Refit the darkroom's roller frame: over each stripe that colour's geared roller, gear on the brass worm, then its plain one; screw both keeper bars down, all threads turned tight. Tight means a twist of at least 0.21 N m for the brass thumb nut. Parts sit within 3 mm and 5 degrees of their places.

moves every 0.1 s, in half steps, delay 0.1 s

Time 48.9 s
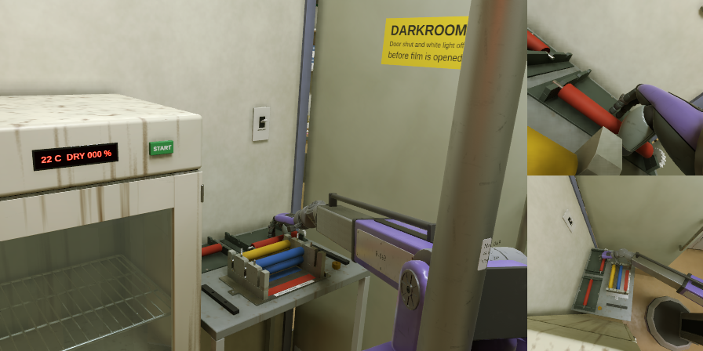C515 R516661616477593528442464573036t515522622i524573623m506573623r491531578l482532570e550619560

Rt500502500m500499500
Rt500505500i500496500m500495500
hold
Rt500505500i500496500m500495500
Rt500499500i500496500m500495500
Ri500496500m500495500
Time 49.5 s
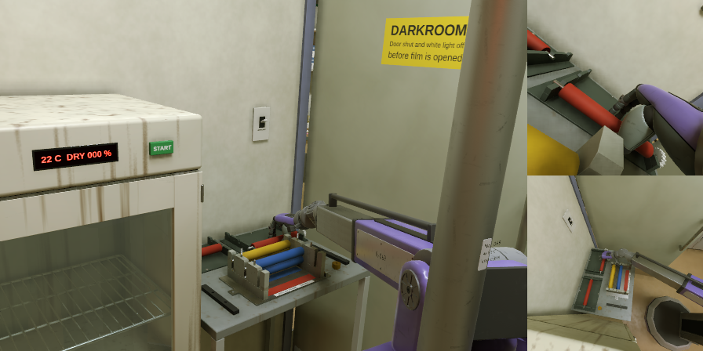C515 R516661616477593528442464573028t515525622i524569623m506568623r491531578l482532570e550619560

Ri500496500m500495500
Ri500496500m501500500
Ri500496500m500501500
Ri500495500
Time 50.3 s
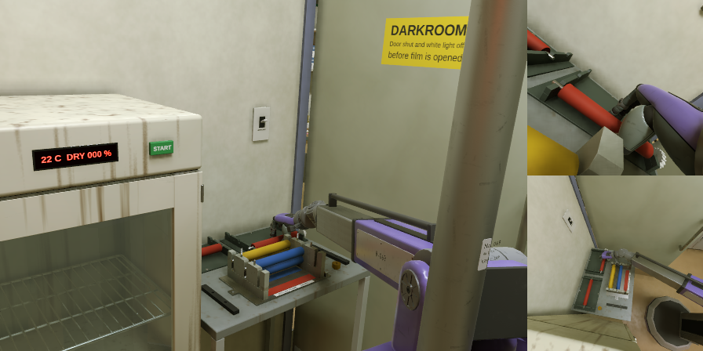C515 R516661616477593528442464573023t515526622i524563623m507563623r492531576l482532568e550619560

R502452499r500499496l502500496
R500426497r500499496l501500496
R501412494501500502500r500499496l501499496
R502406479502500503500r500499496l500499496
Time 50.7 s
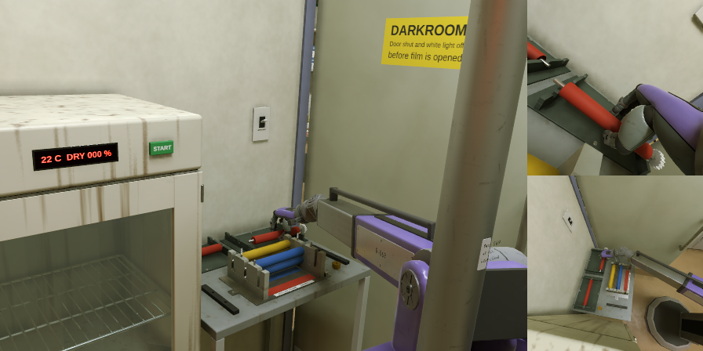C515 R516654616477593528442464573022t515526622i523563623m506563623r492530573l484531563e550612560

R505408459504500502500r500499496l500500496
R511430429504500502500r500499496
R513458405504500502500r500499496l500500498
R514476392502500503500
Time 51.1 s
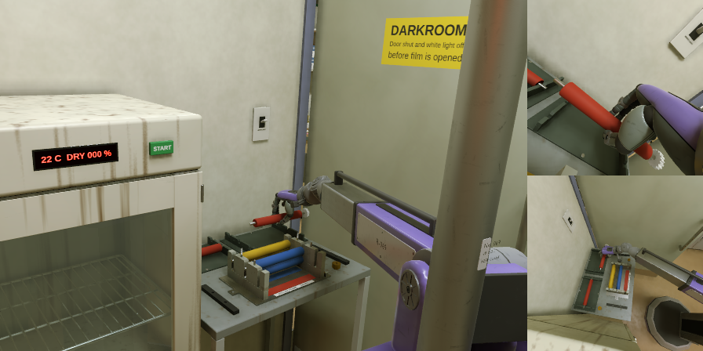C515 R517637609476592530442462572022t515526622i523563623m506563623r492528568l483531559e552599552

R513482390r500500497l501500499
R513484387
R514484389
R513482390
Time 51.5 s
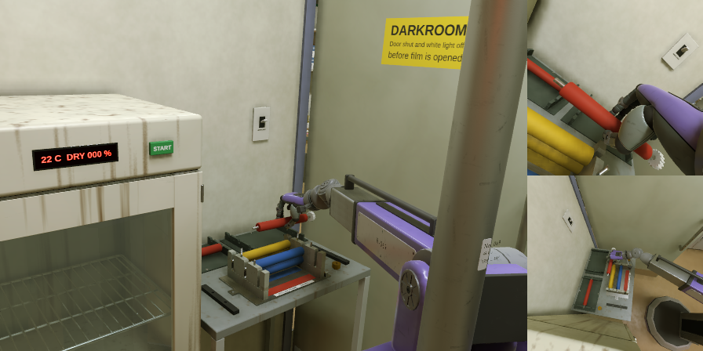C515 R519634588475591531443460572022t515526622i523563623m506563623r492528566l484531557e555596530

R514482389
R514484389
R514488392
R511506399
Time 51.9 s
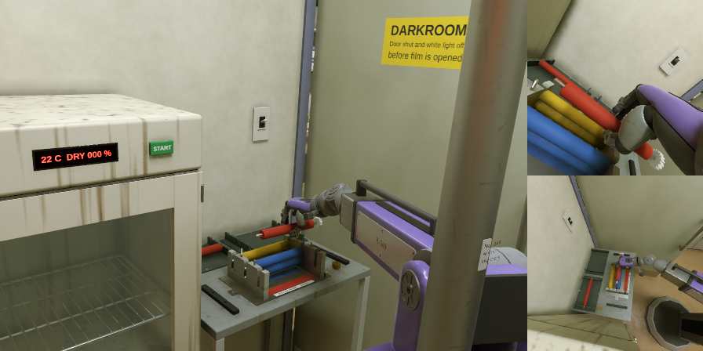C515 R522631566475591532443460572022t515526622i523563623m506563623r492528565l484531557e557593508

R510528414496498498500
R508546443
R505550472
R501532492
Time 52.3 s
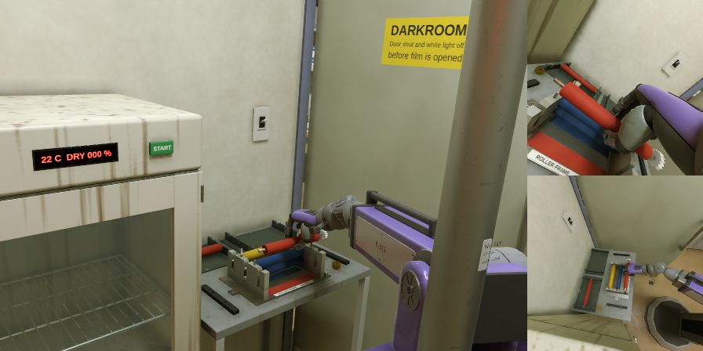C515 R524635549475592530442461572022t515526622i523563623m506563623r492528565l484531557e559596492

R502512499
R502498499
Rt501522493r500501498
hold
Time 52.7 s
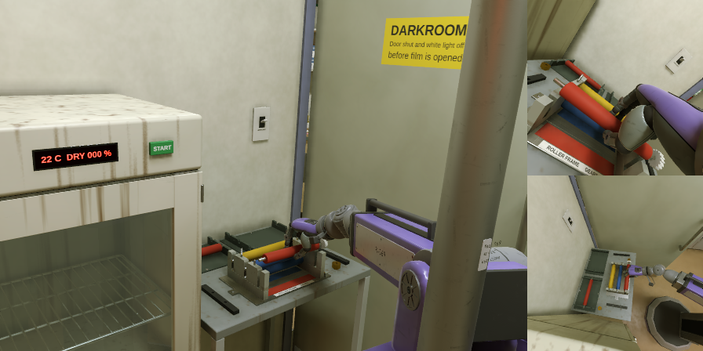C515 R524640548475592530442461572022t515526622i523563623m506563623r492528565l484531557e559600492

R502500499502500499500
R502506499504500495500
R500512497505502494500
R500518497
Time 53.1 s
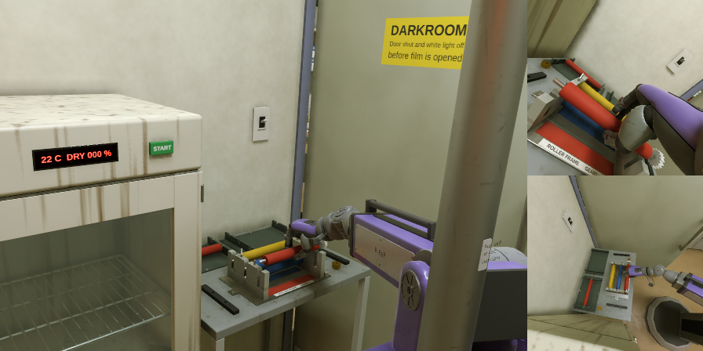C515 R524641549477592531441461571022t515526622i523563623m506563623r492529565l484531556e559600491

R502522499502500499500
R503524500
R502528499
R500536497
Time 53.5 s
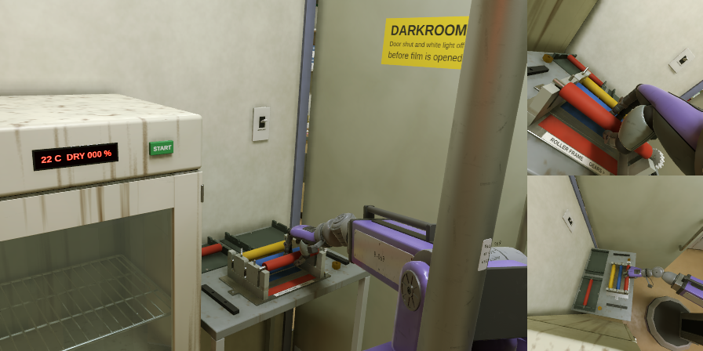C515 R524645549478592532441461571022t515526622i523563623m506563623r492529565l484531556e558604491

R502542499
R502544499
R502540499
R502530499
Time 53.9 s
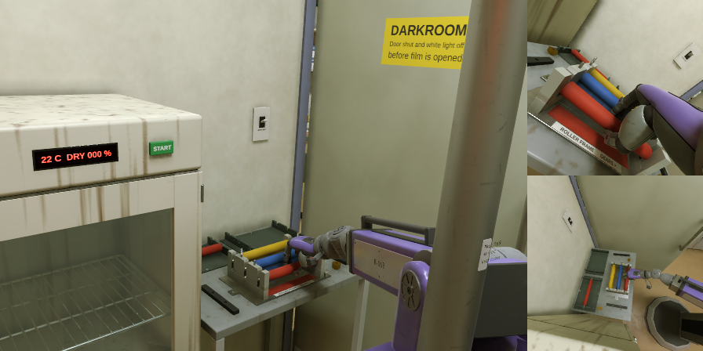C515 R524655548478592532441461571022t515526622i523563623m506563623r492529565l484531556e558612491

R502518499
hold
hold
hold
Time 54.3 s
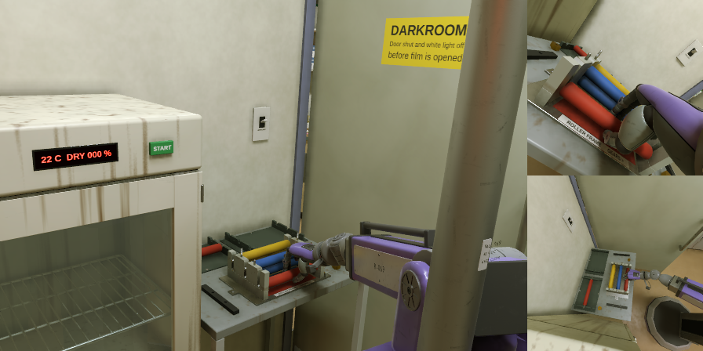C515 R524658548478592532441461571022t515526622i523563623m506563623r492529565l484531556e558614491

R502498499499500498500t500516495i500492499m500492497
Rt500506499i500497500m500497499r500500499
R502498499498500497500t500499500i499500500m500501500r500501500
Ri499502500r499500500
R502498499496500498500t500499500i500501500m500501500r500500499
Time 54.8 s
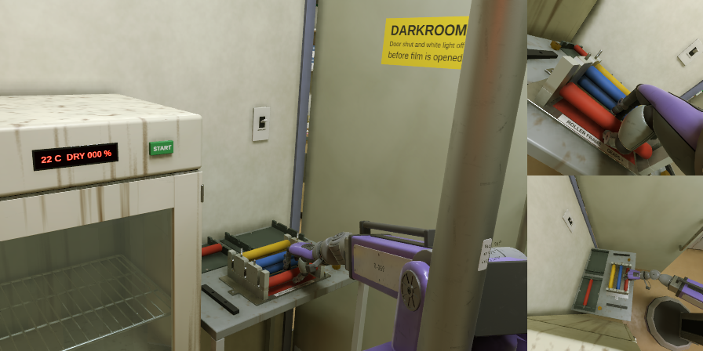C515 R524658548479593532441462571024t515525622i523564623m506564623r493529565l484531556e558614492

R502498499496500498500i500501500r500500499
Rt500497500i500503500m500503500
R502498499498500497500t500495499i500507499m500508499r500500503l500499503
R502492496t500497499m500508499r499501507l499500508
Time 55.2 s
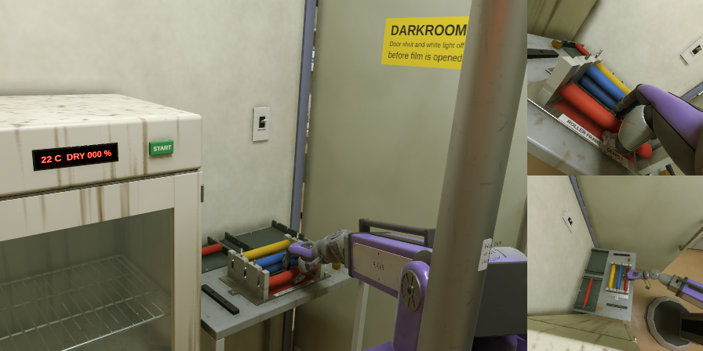C515 R524658548481594530440465572028t515524622i523566623m506566624r493529565l484531557e557613492

R504484495t500499500i501504500m500505500r499501505l499500507
R506476491t500501500m500501500r499500503l499502510
R506466491r500501503
R503454493501500502500t500501500r500501503
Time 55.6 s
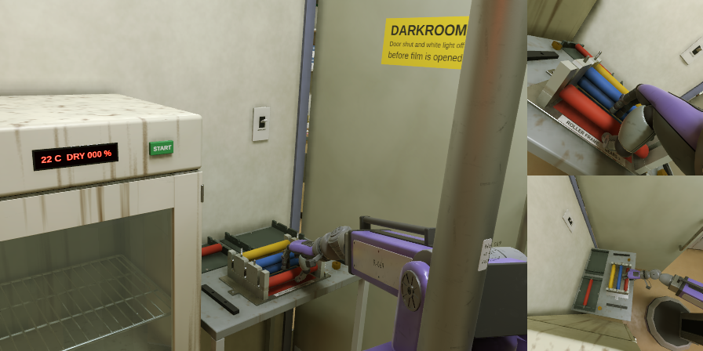C515 R525655547482594529440466572037t515521622i524573623m506573623r492530572l482531564e558610492

R491442501503500500500r500501503
R466436514506500501500r499501503l500501502
R437438528507500500500
R411458537508502501500l501501502
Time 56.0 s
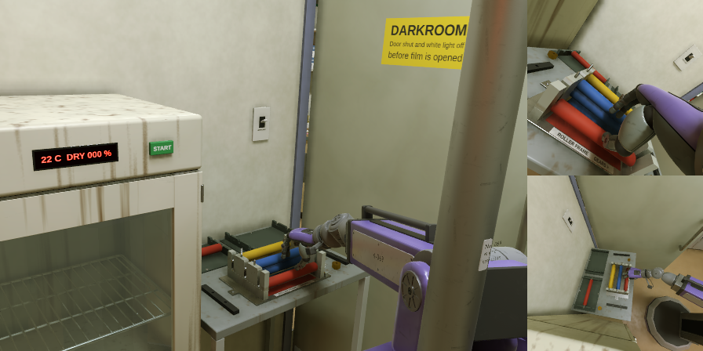C515 R521644549481593531440464572036t515521622i524573623m506573623r491531577l481532569e553600492

R398480543508502501500
R390494546l501500501
R389496547506500501500
R389496547
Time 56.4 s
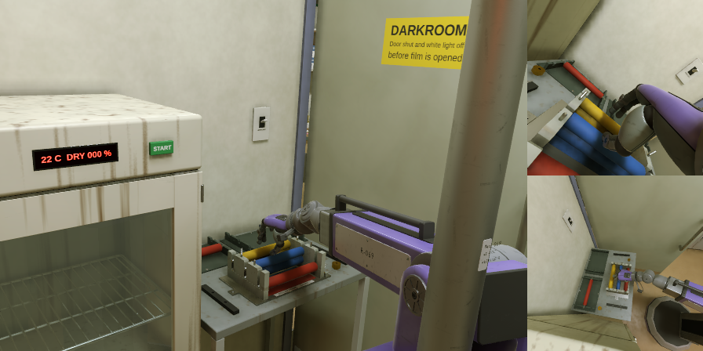C515 R504640556482592535441462571036t515522622i524573623m506573623r491531578l482532571e540600498

R390496546
R390496549
R392496548498500501500
R390496549497500502500
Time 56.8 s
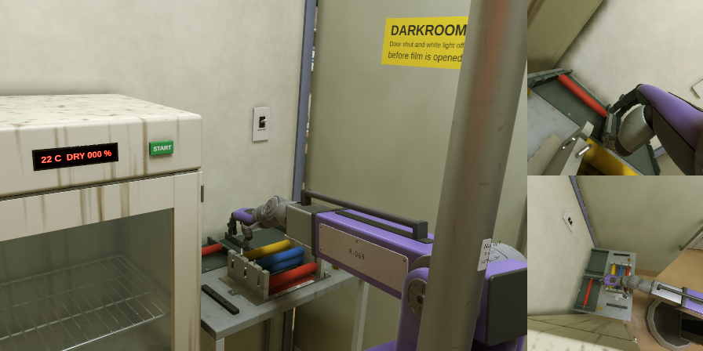C515 R482639566482592536441461570036t515522622i524573623m506573623r491531578l482532571e521600508

R393498547493498505500
R402514545493498505500
R415534539492498506500
R444552525493498505500
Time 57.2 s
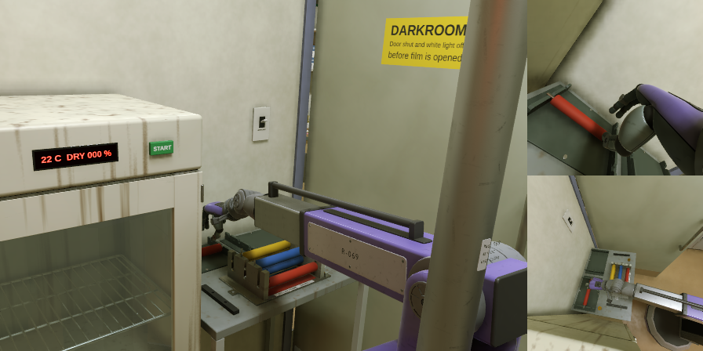C515 R460640575480593532441463571036t515522622i524573623m506573623r491531578l482532571e502600520

R477554512493500505500
R497536502
hold
hold
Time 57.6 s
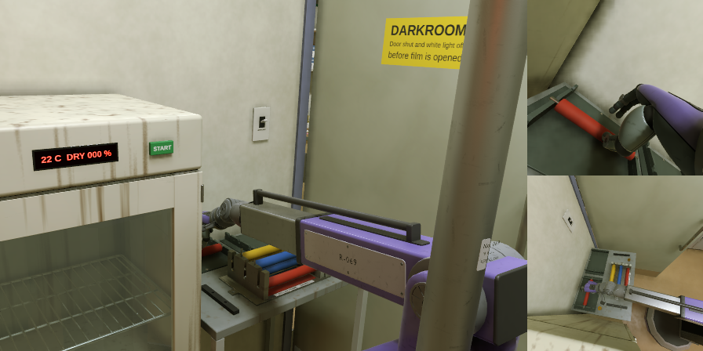C515 R452650579478593528442464573036t515522622i524573623m506573623r491531578l482532571e495608526

hold
hold
R499514506
R494532509501498502500
R492544513
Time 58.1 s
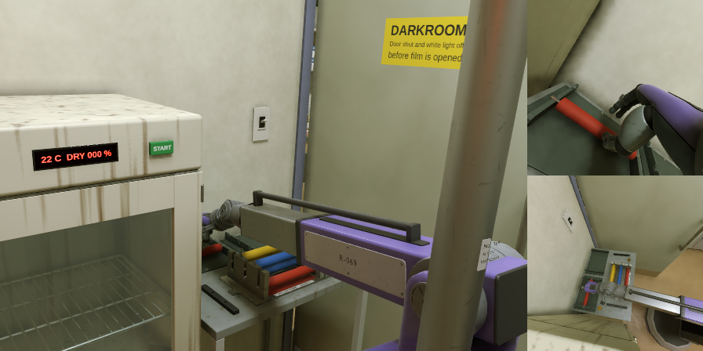C515 R452651579478593528442464573036t515522622i524573623m506573623r491531578l482532571e495609526

R491544511
R493534510
R495524506
R500512503
